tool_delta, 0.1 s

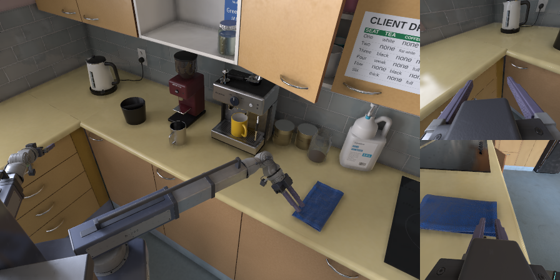R 358 951 706, 61 60 -52, -64 -1 -77, 22. L -814 915 1036, -18 46 87, 98 0 20, 80. Camera 1906, 0 65 76, 100 0 0

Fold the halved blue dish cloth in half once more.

R502445496503502495514 L500500500
